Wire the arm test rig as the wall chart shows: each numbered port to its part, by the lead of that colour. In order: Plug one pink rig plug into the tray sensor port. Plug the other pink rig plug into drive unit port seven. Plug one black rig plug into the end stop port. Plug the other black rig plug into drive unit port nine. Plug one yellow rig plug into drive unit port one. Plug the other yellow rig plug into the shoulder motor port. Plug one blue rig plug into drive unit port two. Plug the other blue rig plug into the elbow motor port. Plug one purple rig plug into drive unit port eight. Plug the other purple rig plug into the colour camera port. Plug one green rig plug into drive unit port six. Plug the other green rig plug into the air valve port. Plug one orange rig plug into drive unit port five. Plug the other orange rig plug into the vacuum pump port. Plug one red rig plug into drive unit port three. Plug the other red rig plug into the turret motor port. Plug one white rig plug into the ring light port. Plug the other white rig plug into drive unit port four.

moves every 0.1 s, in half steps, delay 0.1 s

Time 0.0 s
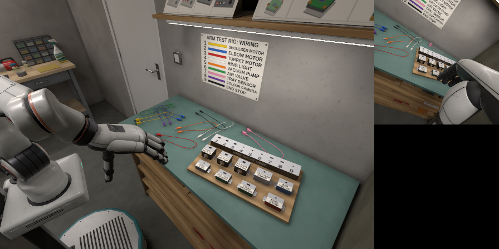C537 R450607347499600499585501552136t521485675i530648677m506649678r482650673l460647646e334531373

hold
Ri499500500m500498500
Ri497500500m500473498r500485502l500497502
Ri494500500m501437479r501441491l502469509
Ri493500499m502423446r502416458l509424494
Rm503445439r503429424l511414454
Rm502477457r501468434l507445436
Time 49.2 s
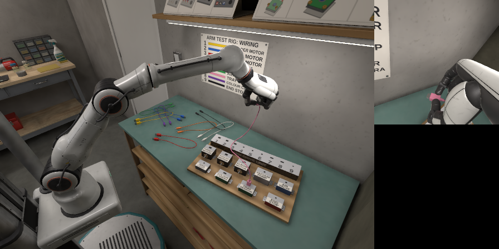C537 R570609427506597524600496491001t525551654i526582656m509564589r486560579l469560573e435563379

R471498506 B510491500
R471498504 B510490500
R469498505 B511490500
R468496503 B511490500
R467498506 B512489500
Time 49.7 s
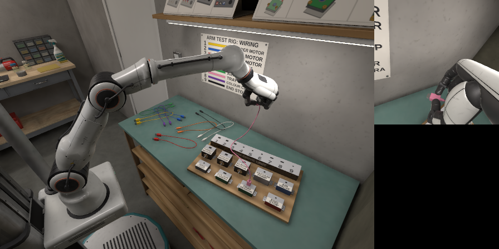C537 R570609427506597524600496491001t525551654i526582656m509564589r486560579l469560573e435557377

R467498506 B512489500
R467498506 B512489500
R464498505 B512489500
R466498504 B512489500
R468498503 B511489500
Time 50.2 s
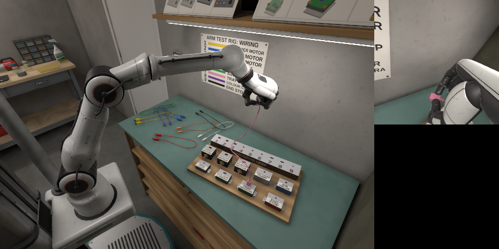C537 R570609427506597524600496491001t525551654i526582656m509564589r486560579l469560573e435551374

R469498505 B511489500
R469498505 B511490500
R471496506 B511490500
R473498505 B510491500
R474498502 B509492500
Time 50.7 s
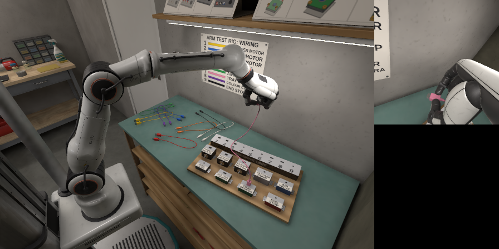C537 R570609427506597524600496491001t525551654i526582656m509564589r486560579l469560573e437547371

R475498504 B508492500
R479498502 B507493500
R480498501 B506494500
R483498502 B506495500
R488498502 B505496500
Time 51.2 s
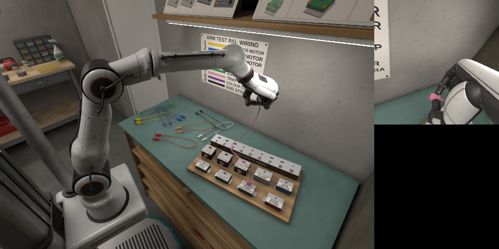C537 R570609427506597524600496491001t525551654i526582656m509564589r486560579l469560573e438545369

R491500500 B503497500
R493498499 B502498500
hold
hold
hold
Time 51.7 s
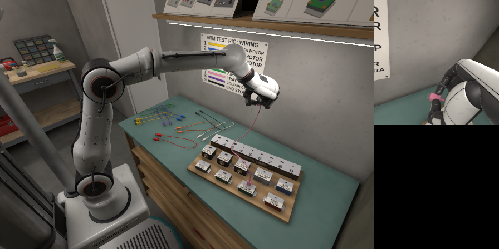C537 R570609427506597524600496491001t525551654i526582656m509564589r486560579l469560573e438544368

hold
R509498482
R518498466503502501500
R528498449509510504500
R531500443515518508500
R528500449523528513500
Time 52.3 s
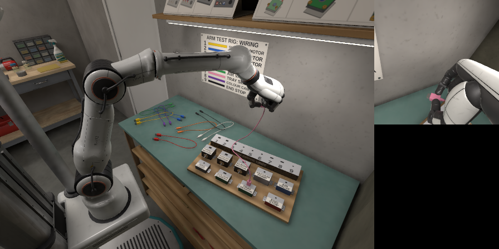C537 R574609421505596527599498488001t525551654i526582656m509564589r486560579l469560573e441545367

R519500459527536517500
R516500462533542519500
R515502463533544521500
R516500465534544523500
R516500465534544523500
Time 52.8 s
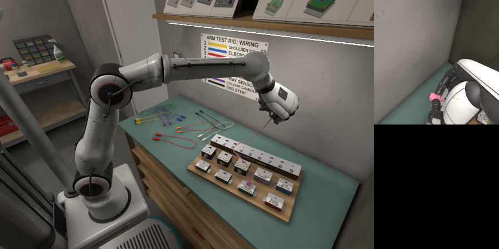C537 R580609411503586551588522458001t525551654i526582656m509564589r486560579l469560573e446547364

R513504464533542524500
R511502465533542524500
R514502466533544525500
R512504467533542525500
R510504468533542525500
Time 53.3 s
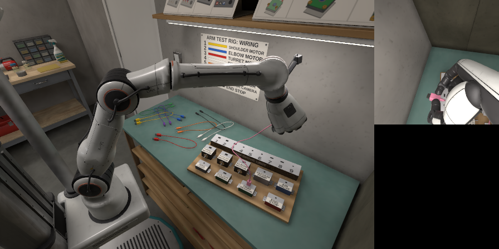C537 R585609402513567574556556439001t525551654i526582656m509564589r486560579l469560573e452550360

R510504468532542526500
R508508476531540529500
R506518486532538531500
R502526495533536533500
R495530503532534535500
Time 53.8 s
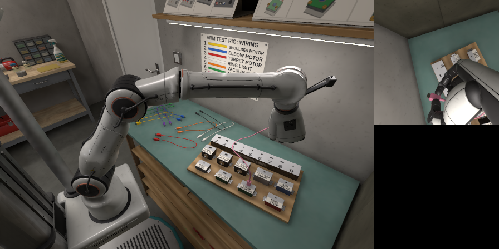C537 R589611396530547583513584447001t525551654i526582656m509564589r486560579l469560573e458553356

R494534505531534538500
R495536507530534541500
R493536508530534541500
R493534508527532540500
R493534508528530542500
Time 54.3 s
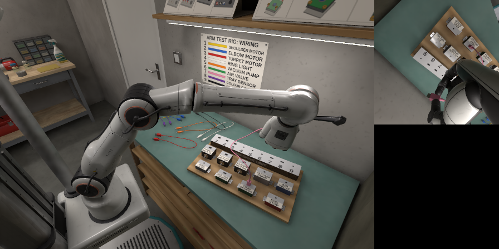C537 R589620397544536582466591478001t525551654i526582656m509564589r486560579l469560573e465559354

R496532509527530543500
R496534509528530544500
R496534509526528545500
R496534509527526547500
R496532509527526547500
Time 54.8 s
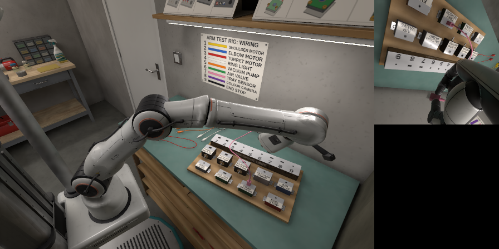C537 R589630400553537576430570515001t525551654i526582656m509564589r486560579l469560573e473567352

R497532508525526548500
R497532508525524548500
R497532508524520546500
R498532505523518544500
R500536504519516542500
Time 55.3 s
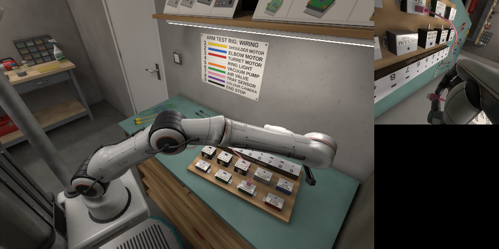C537 R589640402552546572415525546001t525551654i526582656m509564589r486560579l469560573e482579349

R500544504518512534500
R497550504510508520500
R496552502506504508500
R496538502
R498528501
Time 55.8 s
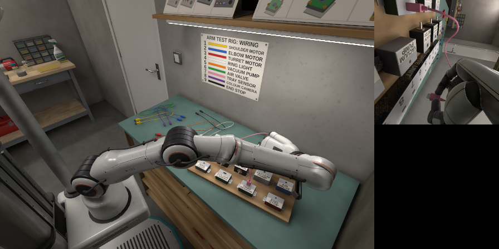C537 R589653403546550573417495556001t525551654i526582656m509564589r486560579l469560573e488591347

R497512499
Rt503520489i504481490r499501500
hold
R498498501
hold
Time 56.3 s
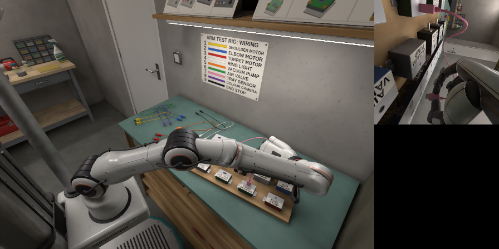C537 R588657403547550573417496556000t525551654i536581656m509564589r485561580l469560573e489592347

hold
Rt506520489
Ri491483489
R497490499
R498478501t507521489i491482489
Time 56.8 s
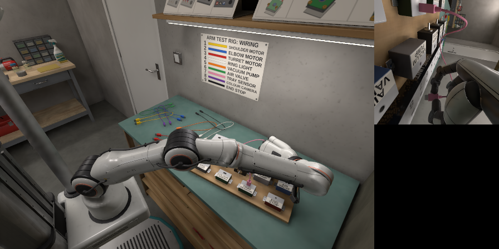C537 R589657403547550573417496556000t524551654i539580656m509564589r485561580l469560573e489592347

R498464501
R496458500
R496460500i501481490
R498468501
R498480501i504483490
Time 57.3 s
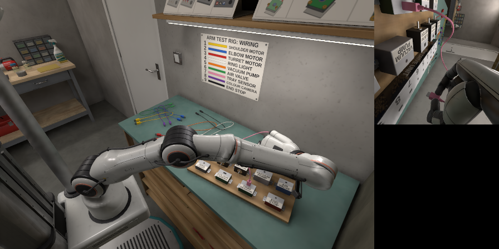C537 R589648403547550573417496556001t526551654i526582657m509564589r485561580l469560573e487589347

hold
hold
Ri500481489
hold
R497496499
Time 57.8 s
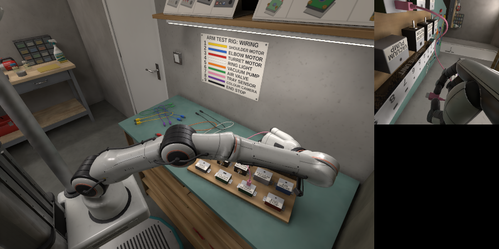C537 R589646403547550573417496556000t526552654i529582657m509564589r485561580l469560573e487588347

Ri504483491
hold
hold
R496498502i500481489
hold
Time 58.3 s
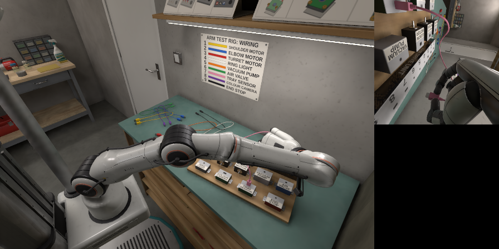C537 R589646403547550573417496556000t526552654i530582657m509564589r485561580l469560573e487588347

hold
Ri504482491
hold
hold
Ri500481489
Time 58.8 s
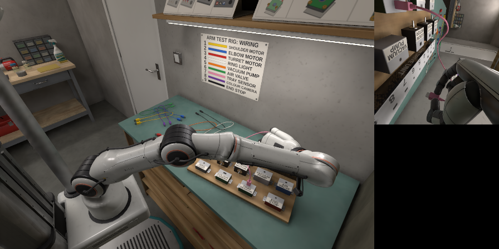C537 R589646403547550573417496556000t526552654i530582657m509564589r485561580l469560573e487588347

hold
Rt505520489i497480488
Ri492480487
hold
Ri502481490
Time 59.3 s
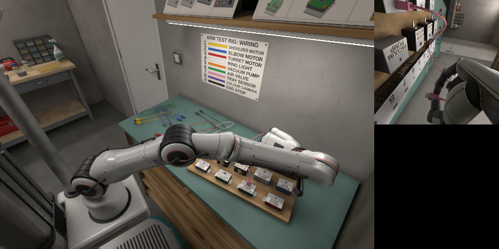C537 R589646403547550573417496556001t526551654i528582657m509564589r485561580l469560573e487588347

hold
hold
Ri497480488
hold
hold
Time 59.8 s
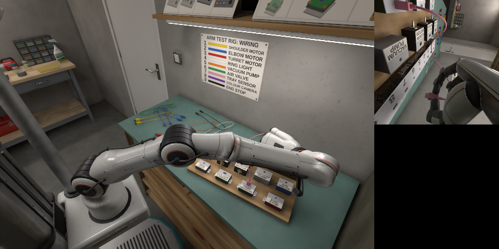C537 R589646403547550573417496556000t527552654i533582657m509564589r485561580l469560573e487588347

R498508501502502499500
R496524502503506496500
R494538501503508494500t506521489i499481489
R494540501505508493500
R494534501503506494500
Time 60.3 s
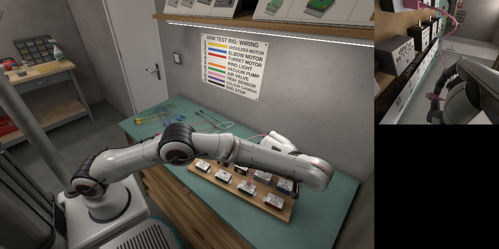C537 R588651403550547572419496559000t527551654i529582657m509564589r485561580l469560573e486586347

R496524500503506496500
R496510500
hold
R497498499499500498500
hold
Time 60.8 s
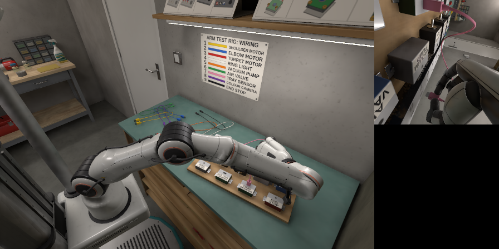C537 R588657403555544571421497562001t527551654i528582657m509564589r485561580l469560573e486585347

hold
hold
hold
hold
hold
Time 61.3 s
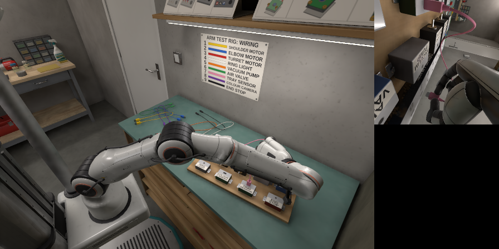C537 R588657403555544571421498562001t527551654i528582657m509564589r485561580l469560573e485585347

R498500501499498498500
R497504499498496496500
R499506498495492494500
R499508498494492492500
R500508500495494494500
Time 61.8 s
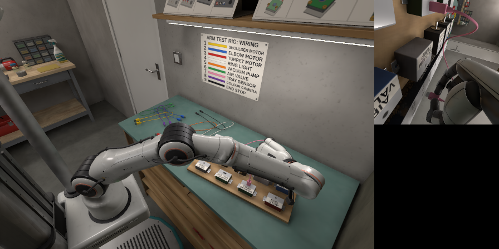C537 R588658403553544572419502558001t527551654i528582657m509564589r485561580l469560573e486586347

R498508501
R498504501
R497504499
R497506499
R498506501
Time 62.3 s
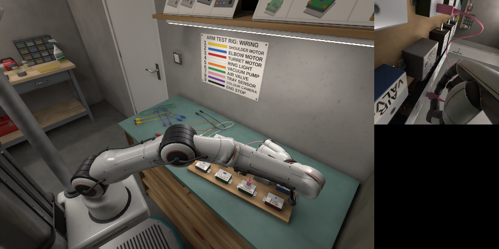C537 R588660403553544573418505557001t527551654i528582657m509564589r485561580l469560573e487588347

R498504501
hold
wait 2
R496504500
hold
R497506499
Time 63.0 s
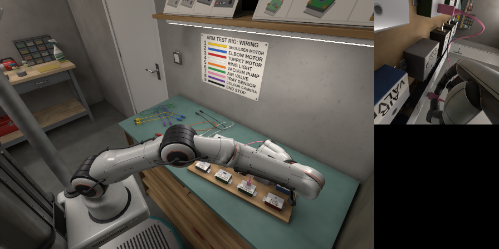C537 R588661403553544573418505557001t527551654i528582657m509564589r485561580l469560573e487588347

R500508500
R498508501
R497510504
R496512502
R495514498
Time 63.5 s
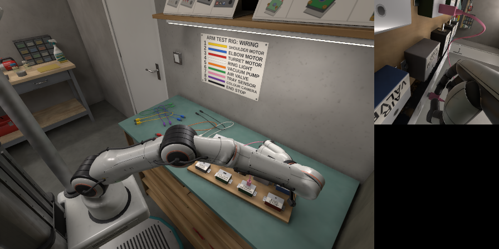C537 R588661403553544573418505557001t527551654i528582657m509564589r485561580l469560573e487588347

R498514496
R500516500
R501518502
R499518503
R496514502
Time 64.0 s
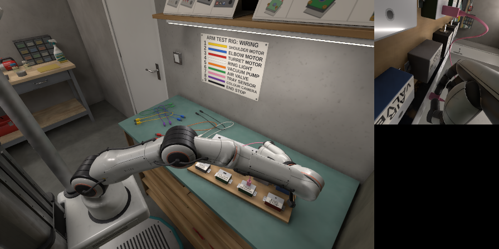C537 R588663403553544573418505557001t527551654i528582657m509564589r485561580l469560573e488589347

R496516500
hold
hold
R496504502t504513494i501489495
R496496502t501502499i500498499
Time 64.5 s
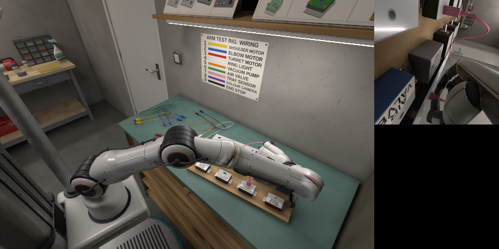C537 R588663403553544573418505557001t527551654i527582657m509564589r485561580l469560573e488589347

R499494503t500499500i500501500
Rt500499500i500501500
Rt500498500i500502500
R495496498t500498500i500502500
R487486489t499495500i499505499m500499505r500499502l501498503
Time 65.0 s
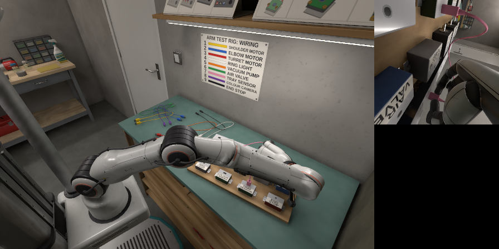C537 R588662403553544573418505557004t527549655i527584657m509564589r485561580l469560573e487589347

R482472478t498495500i498504500m500499508r501495505l500498504
R480448474t498497500i498503500m500499508r500497509l501497508
R482434478496496497500m499500509r500499505l500499505
R487432489487488489500m499499508r500500504l500501504
R494442497476478479500m500499506r500500503l501500502
